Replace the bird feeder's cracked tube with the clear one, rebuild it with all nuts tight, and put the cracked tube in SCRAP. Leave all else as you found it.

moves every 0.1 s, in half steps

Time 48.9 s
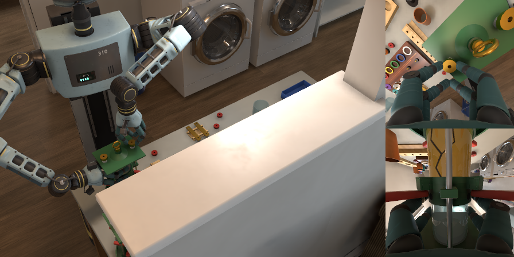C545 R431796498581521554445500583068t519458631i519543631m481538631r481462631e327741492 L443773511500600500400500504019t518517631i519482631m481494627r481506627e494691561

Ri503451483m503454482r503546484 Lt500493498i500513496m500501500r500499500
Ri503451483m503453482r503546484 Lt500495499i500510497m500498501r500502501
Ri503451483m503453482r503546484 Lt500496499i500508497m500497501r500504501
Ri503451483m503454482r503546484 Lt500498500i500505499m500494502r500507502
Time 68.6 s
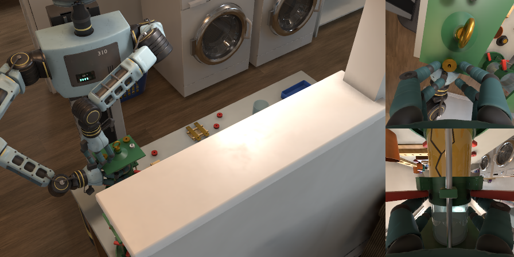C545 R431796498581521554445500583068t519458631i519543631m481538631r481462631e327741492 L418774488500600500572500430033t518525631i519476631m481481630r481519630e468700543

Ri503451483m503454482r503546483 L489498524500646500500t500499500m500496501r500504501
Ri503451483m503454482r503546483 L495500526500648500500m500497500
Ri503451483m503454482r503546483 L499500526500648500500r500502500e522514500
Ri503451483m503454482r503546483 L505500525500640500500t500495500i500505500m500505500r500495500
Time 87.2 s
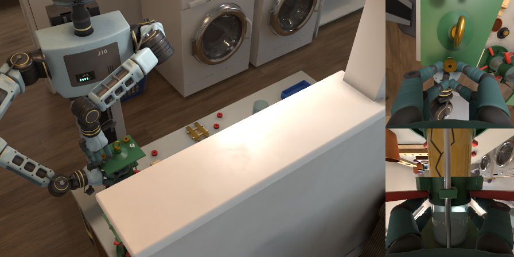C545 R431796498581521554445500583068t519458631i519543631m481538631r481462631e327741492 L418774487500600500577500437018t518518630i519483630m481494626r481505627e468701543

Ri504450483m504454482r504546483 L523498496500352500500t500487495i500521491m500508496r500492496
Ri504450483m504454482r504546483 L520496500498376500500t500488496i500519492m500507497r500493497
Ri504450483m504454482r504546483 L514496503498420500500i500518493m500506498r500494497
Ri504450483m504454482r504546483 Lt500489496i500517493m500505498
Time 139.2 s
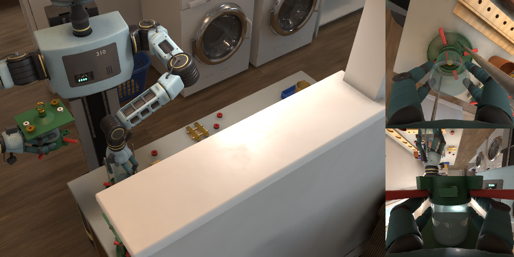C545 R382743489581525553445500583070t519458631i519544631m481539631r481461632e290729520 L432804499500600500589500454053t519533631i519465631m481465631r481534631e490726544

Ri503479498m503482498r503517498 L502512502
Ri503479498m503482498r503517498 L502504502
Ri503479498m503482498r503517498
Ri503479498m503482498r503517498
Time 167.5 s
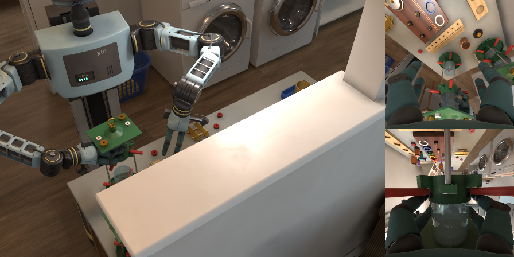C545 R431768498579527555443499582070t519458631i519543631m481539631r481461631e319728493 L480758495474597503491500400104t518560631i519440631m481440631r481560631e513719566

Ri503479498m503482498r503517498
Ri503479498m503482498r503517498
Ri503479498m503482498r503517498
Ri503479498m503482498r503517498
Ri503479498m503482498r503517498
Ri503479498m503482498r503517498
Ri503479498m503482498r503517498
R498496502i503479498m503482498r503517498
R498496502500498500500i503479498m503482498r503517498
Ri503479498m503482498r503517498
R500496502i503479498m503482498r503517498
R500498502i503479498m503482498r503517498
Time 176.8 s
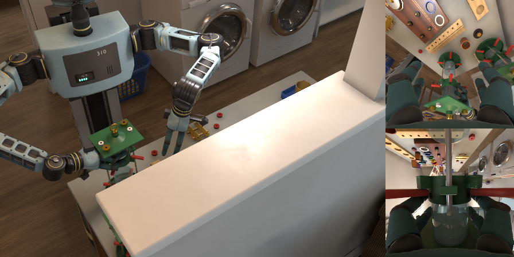C545 R431776498579527555443499582070t519458631i519543631m481539631r481461631e321731492 L480758495474597503491500400104t518560631i519440631m481440631r481560631e513719566

R497554504i503479498m503482498r503517498
R498552502i503479498m503482498r503517498
R497546504i503479498m503482498r503517498
R500536502i503479498m503482498r503517498
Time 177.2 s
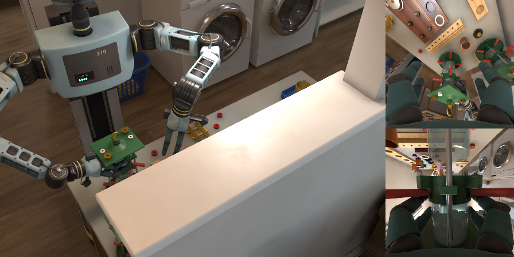C545 R431786498579526555443499582070t519458631i519543631m481539631r481461631e323736491 L479758495474597503491500400104t518560631i519440631m481440631r481560631e513719566

R500524502i503479498m503482498r503517498
R500512502i503479498m503482498r503517498
Ri503479498m503482498r503517498
Ri503479498m503482498r503517498
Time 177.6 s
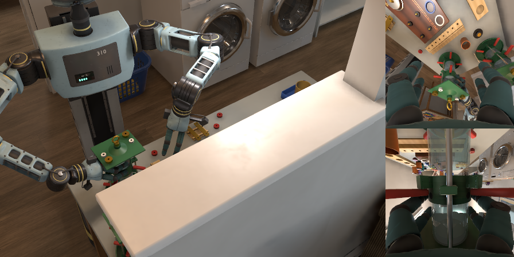C545 R431789498579527555443499582070t519458631i519543631m481539631r481461631e324737491 L480758495474597503491500400104t518560631i519440631m481440631r481560631e513719566

Ri503479498m503482498r503517498
Ri503479498m503482498r503517498
Ri503479498m503482498r503517498
Ri503479498m503482498r503517498
Ri503479498m503482498r503517498
Ri503479498m503482498r503517498
Ri503479498m503482498r503517498
R498498502i503479498m503482498r503517498
R498500502i503479498m503482498r503517498
R498502502i503479498m503482498r503517498
Ri503479498m503482498r503517498
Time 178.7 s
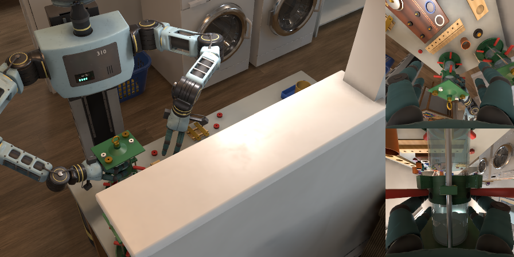C545 R431789498579527555443499582070t519458631i519543631m481539631r481461631e324737491 L480758495474597503491500400104t518560631i519440631m481440631r481560631e513719566

R499502504i503479498m503482498r503517498
R499504504i503479498m503482498r503517498
R500506502i503479498m503482498r503517498
R498506502i503479498m503482498r503517498
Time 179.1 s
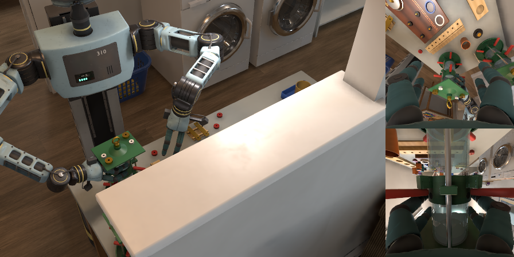C545 R431791498579527555443499582070t519458631i519543631m481539631r481461631e325738491 L479758495474597503491500400104t518560631i519440631m481440631r481560631e513719566

R498504502i503479498m503482498r503517498
R500504502i503479498m503482498r503517498
R500506502i503479498m503482498r503517498
R500508502i503479498m503482498r503517498
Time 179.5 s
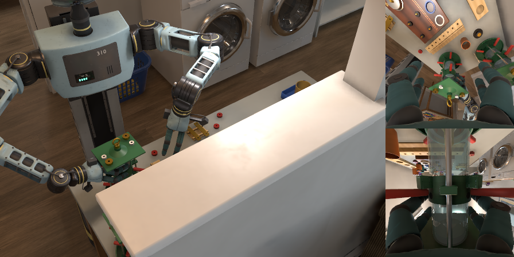C545 R431792498579527555443499582070t519458631i519543631m481539631r481461631e325739491 L480758495474597503491500400104t518560631i519440631m481440631r481560631e513719566

R500508502i503479498m503482498r503517498
R500508502i503479498m503482498r503517498
R500508502i503479498m503482498r503517498
R498508502i503479498m503482498r503517498
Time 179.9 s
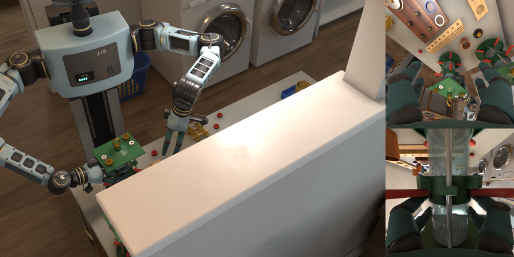C545 R431794498579527555443499582070t519458631i519543631m481539631r481461631e325740491 L480758495474597503491500400104t518560631i519440631m481440631r481560631e513719566

R498506502i503479498m503482498r503517498
R498506502i503479498m502482498r503517498
R500504502i503479498m502482498r503517498
Ri502479498m502482498r503517498
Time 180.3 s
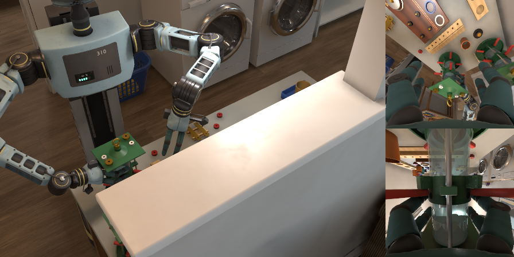C545 R431795498579527555443499582070t519458631i519543631m481539631r481461631e326740491 L480758495474597503491500400104t518560631i519440631m481440631r481560631e513719566

Ri502479498m502482498r503517498
Ri502479498m502482498r503517498
Ri502479498m502482498r503517498
Ri502479498m502482498r503517498
Ri502479498m502482498r502517498
Ri502479498m502482498r502517498
Ri502479498m502482498r502517498
R500496502i502479498m502482498r502517498
R500494502i502479498m502482498r502517498
R500492502i502479498m502482498r502517498
R500490502i502479498m502482498r502517498
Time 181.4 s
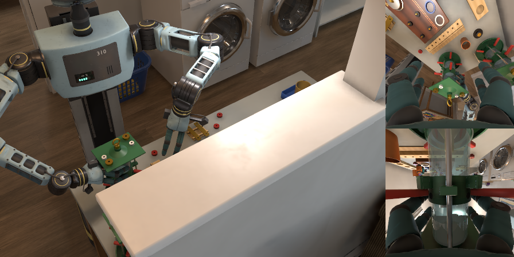C545 R431794498579527555443499582070t519458631i519543631m481539631r481461631e326740491 L480758495474597503491500400104t518560631i519440631m481440631r481560631e513719566

R500490502i502479498m502482498r502517498
R500490502i502479498m502482498r502517498
R500490502i502479498m502482498r502517498
R500490502i502479498m502482498r502517498
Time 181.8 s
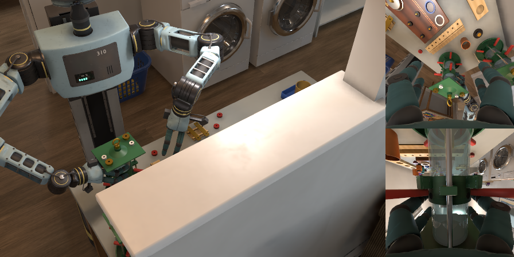C545 R431793498579527555443499582070t519458631i519543631m481539631r481461631e325740491 L480758495474597503491500400104t518560631i519440631m481440631r481560631e513719566

R500490502i502479498m502482498r502517498
R499492504i502479498m502482498r502517498
Ri502479498m502482498r502517498
Ri502479498m502482498r502517498
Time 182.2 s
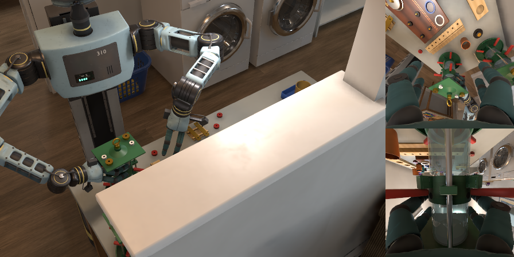C545 R431792498579527555443499582070t519458631i519543631m481539631r481461631e325739491 L480758495474597503491500400104t518560631i519440631m481440631r481560631e513719566

Ri502479498m502482498r502517498
R499496504498500500500i502479498m502482498r502517498
Ri502479498m502482498r502517498
Ri502479498m502482498r502517498
Ri502479498m502482498r502517498
Ri502479498m502482498r502517498
Ri502479498m502482498r502517498
Ri502479498m502482498r502517498
Ri502479498m502482498r502517498
Ri502479498m502482498r502517498
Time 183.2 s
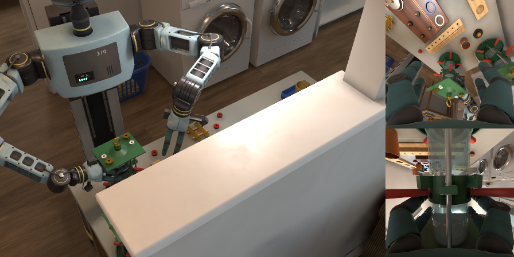C545 R431792498579527555443500582070t519458631i519543631m481539631r481461631e325739491 L480758495474597503491500400104t518560631i519440631m481440631r481560631e513719566

Ri502479498m502482498r502517498
Ri502479498m502482498r502517498
Ri502479498m502482498r502517498
Ri502479498m502482498r502517498
R500498502i502479498m502482498r502517498
Ri502479498m502482498r502517498
Ri502479498m502482498r502517498
R500500502i502479498m502482498r502517498
R500502502i502479498m502482498r502517498
R500502502i502479498m502482498r502517498
R498502502i502479498m502482498r502517498
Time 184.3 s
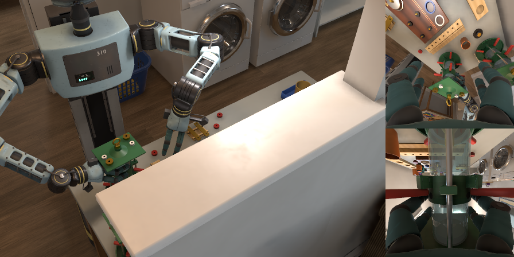C545 R431792498579527555443500582070t519458631i519543631m481539631r481461631e325739491 L480758495474597503491500400104t518560631i519440631m481440631r481560631e513719566

R498502502i502479498m502482498r502517498
R498502502i502479498m502482498r502517498
Ri502479498m502482498r502517498
Ri502479498m502482498r502517498
